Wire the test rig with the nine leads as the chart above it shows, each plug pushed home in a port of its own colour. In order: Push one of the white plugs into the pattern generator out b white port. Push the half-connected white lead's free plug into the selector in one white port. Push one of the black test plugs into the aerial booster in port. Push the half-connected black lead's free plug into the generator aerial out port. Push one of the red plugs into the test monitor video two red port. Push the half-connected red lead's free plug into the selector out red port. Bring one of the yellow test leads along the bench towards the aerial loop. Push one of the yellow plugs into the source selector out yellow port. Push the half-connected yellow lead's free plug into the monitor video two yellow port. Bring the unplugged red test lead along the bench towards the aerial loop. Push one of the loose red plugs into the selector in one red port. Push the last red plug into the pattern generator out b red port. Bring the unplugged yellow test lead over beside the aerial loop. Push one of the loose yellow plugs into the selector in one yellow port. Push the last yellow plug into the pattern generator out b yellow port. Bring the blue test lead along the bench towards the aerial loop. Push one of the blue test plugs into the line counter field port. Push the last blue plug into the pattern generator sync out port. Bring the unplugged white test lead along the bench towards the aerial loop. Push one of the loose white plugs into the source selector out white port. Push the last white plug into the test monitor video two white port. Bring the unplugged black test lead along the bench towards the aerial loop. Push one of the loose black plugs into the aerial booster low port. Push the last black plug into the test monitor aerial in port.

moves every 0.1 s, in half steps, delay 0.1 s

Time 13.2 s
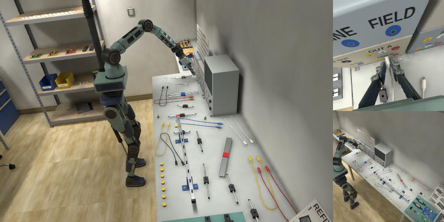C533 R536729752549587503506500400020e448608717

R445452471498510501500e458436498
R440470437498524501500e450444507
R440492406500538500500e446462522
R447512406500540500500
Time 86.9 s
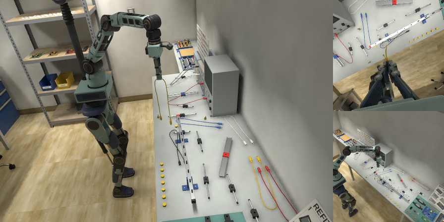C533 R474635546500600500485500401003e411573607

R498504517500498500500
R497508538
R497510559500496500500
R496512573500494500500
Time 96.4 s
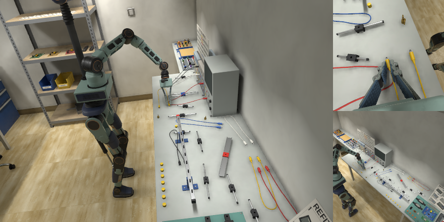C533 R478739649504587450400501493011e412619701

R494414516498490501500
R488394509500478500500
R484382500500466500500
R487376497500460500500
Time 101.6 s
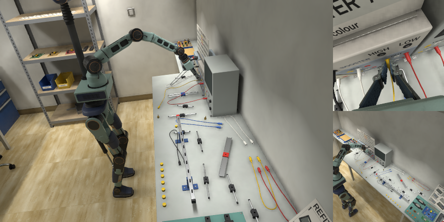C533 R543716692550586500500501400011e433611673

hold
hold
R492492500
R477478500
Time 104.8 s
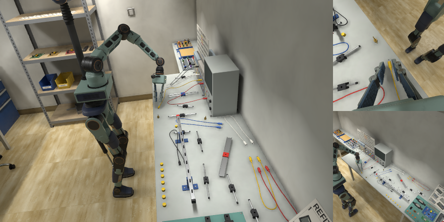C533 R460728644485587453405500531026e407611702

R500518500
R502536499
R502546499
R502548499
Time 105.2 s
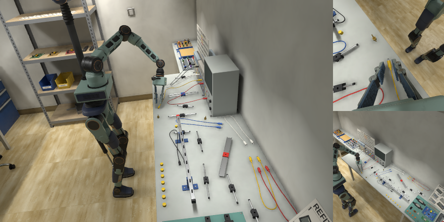C533 R460733644485587453405500531026e408614702

R500542500
R500530500500500500500
R500514500
hold
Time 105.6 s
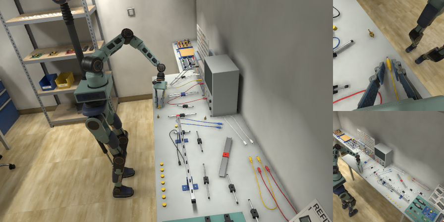C533 R460740644485587452405500531026e411620703

R500508500501500502490
R500508500501500502490
R500508500502500499490
R494506502502500501482
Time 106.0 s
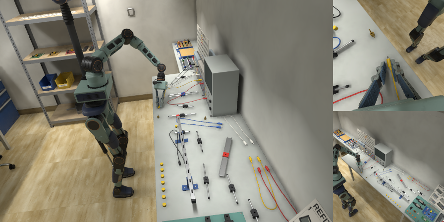C533 R461740643485587452405500531016e411620702

R495506503501500502500
hold
hold
hold
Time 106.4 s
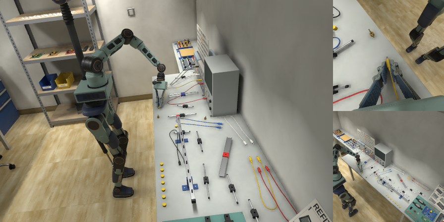C533 R460740644485587452405500531011e411620703

hold
hold
R501484510
R503460518
R505428519500492500500
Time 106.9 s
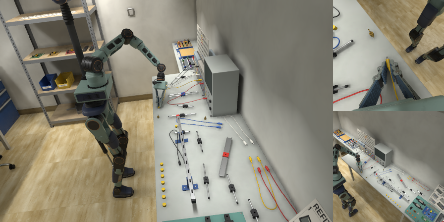C533 R460740645485587453405500531011e411620703

R505406519500482500500
R505386517500468500500
R505374511498456501500
R515372511498448501500e422406485
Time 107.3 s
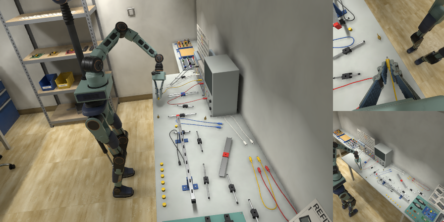C533 R461720649492587452401500517011e401604703

R531374515499444502500e429412473
R549384520499444502500e449424462
R564392525498442501500e466434455
R577418525500442500500e487450456
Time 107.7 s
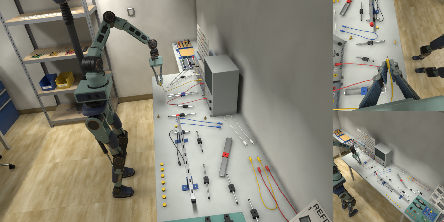C533 R467693652511587453403500476011e386584696

R584448522500442500500
R588490514500442500500
R588522512500440500500
R589550508502440499500
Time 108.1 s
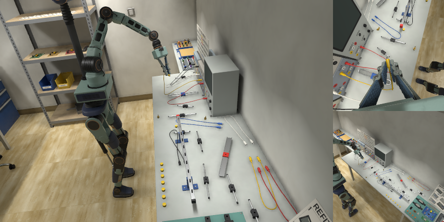C533 R485681657530587462422499437011e388576687

R588570504504442499500
R589590500504442499500
R586600498502442499500
R584600499502444499500
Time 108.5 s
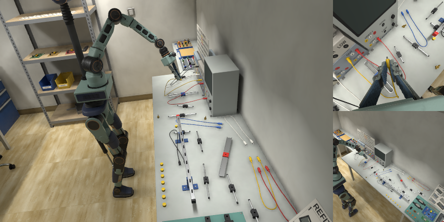C533 R504696658542588478456498410011e406579677

R582600497504446499500
R580594498504452499500
R580584498504462499500
R570566500504476499500
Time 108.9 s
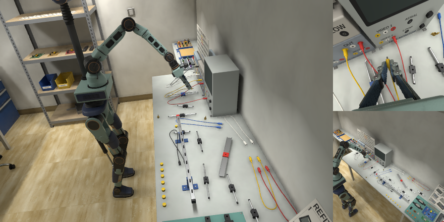C533 R522717657547588496494498400011e429592658

R562552500502486499500
R550538501
R538528503
R521516501
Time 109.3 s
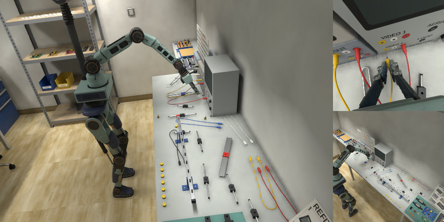C533 R536729658547588503507499400011e440606649

hold
hold
hold
hold
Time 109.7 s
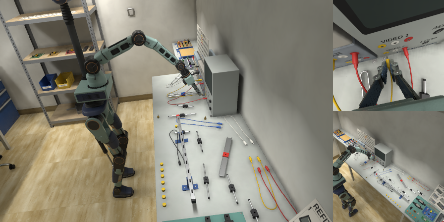C533 R539730658547588503507500400011e441610648

hold
R506502500
R515502500
R516502500502502499500
R515500500
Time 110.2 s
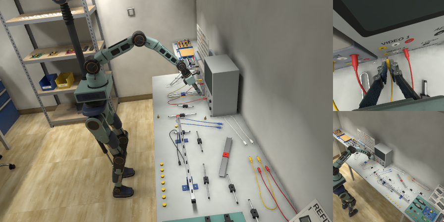C533 R541731658547588503506500400011e442611648

R513498503499500498500
R515500502
R519500501499500498500
R521498501501500496500
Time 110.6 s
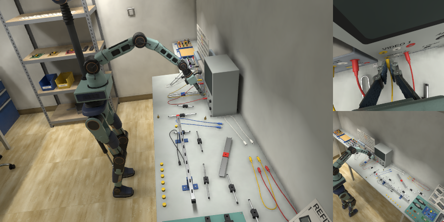C533 R543731658548588503506500400011e442613648

R523498502500500494500
R525496502
hold
hold
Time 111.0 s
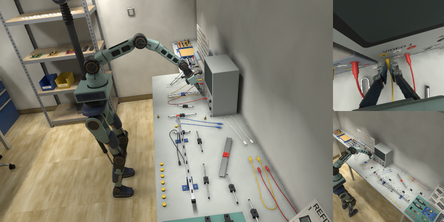C533 R545731658548588502506500400011e443615649

R511496501501500496500
R501498502501500498500
R496498501
R494498500500500500500
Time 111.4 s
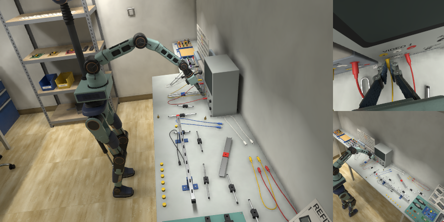C533 R545731658548588503506500400011e443615648

R494498500
hold
hold
R494498500501498502510
R494498500501498502508
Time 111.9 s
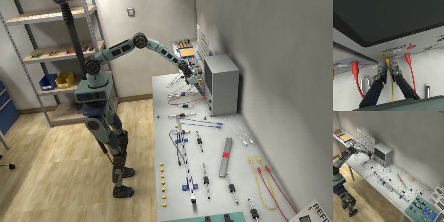C533 R545731658549587503506500400011e443614648

R496498501500500500500
hold
R492492500
R477476498
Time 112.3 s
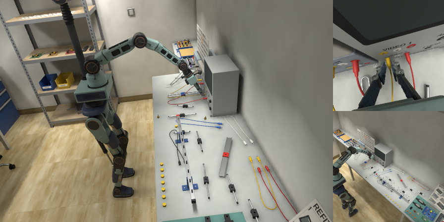C533 R544731658548588503506500400019e443614648

R465458493500500500507
R460446481
R469442452499504498500
R486442415499508496500
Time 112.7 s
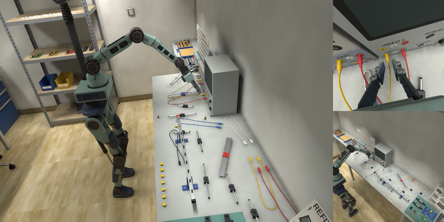C533 R537723656549587503506500400026e438603647

R498448389498508494500
R501450378498508494500
R500450380500510494500
R500446382500510492500
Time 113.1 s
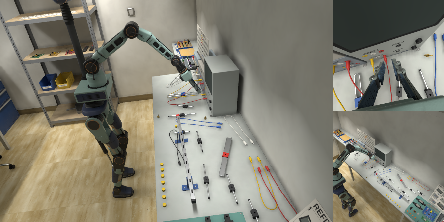C533 R535711634552585499500499400026e433592635

R500448382498510492500
R502448380498510492500
R502448382500508494500
R500448382500508494500
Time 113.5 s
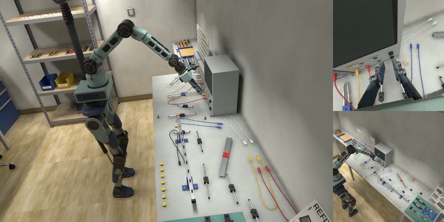C533 R535699608557582495492499400026e428586620

R500448382498510492500
R502448382498510492500
R500448382498508492500
R500448380500508492500
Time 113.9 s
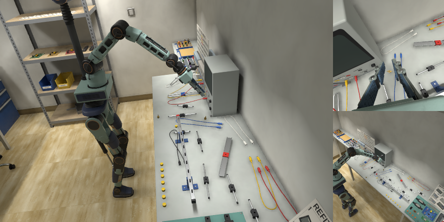C533 R536688583561579490486499401026e422584606

R501448384500510492500
R501450384498510492500
R500448382498510492500
R499452385500510492500
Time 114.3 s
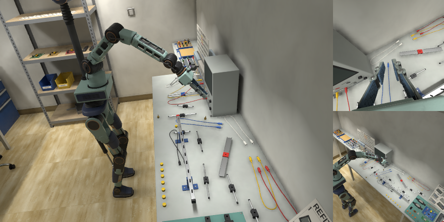C533 R536676557564575485479499402026e416585593

R500454390500508492500
R500464405498508492500
R501478425498508492500
R500498451498506494500
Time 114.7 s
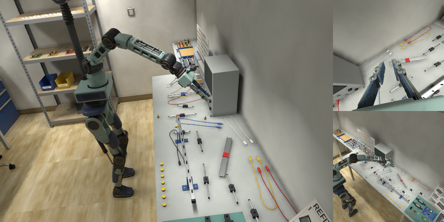C533 R536667533567571481473500404026e414590584

R501506471
R501506489
hold
hold
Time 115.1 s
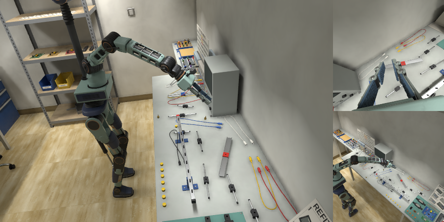C533 R536667526568570479470500404026e414593581

hold
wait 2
B501499500
B502497500
B503494500
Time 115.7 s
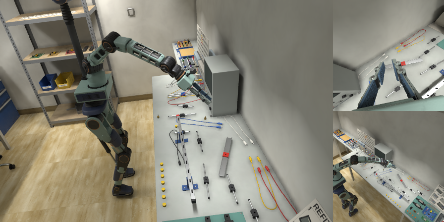C533 R536667526569570479470500405026e414593581

B504491500
B505488500
B506486500
B507484500
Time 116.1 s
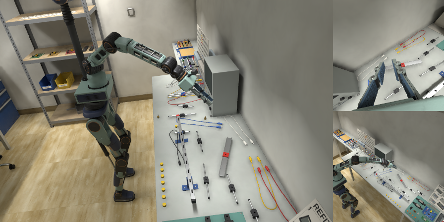C533 R538667522569570479470500405026e416593577

B508482500
B509479500
B510477500
B511475500
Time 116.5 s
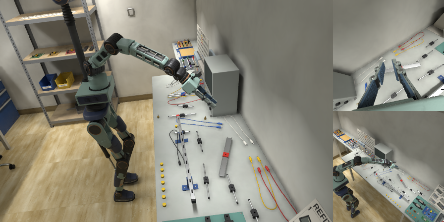C533 R542667515569570479470500405026e420593569

B512473500
B513471500
B513470499
B514468499
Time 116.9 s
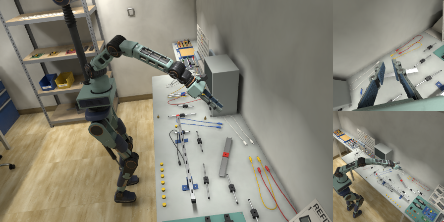C533 R548667503569570479470500405026e426593558

B515467500
B516465500
B516464500
B517462500
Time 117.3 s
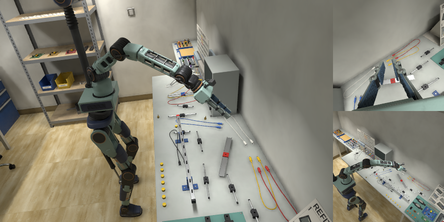C533 R555667489568570479470500405026e433593544

B517462500
B517462500
B517460500
R499500498 B517460500
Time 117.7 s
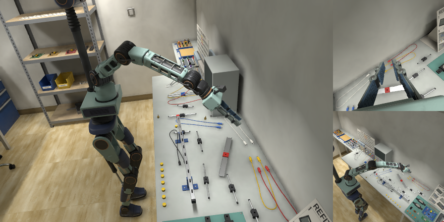C533 R563667473569570479470500405026e441593528

B518460499
R500500500 B518461499
B517461500
B517460500
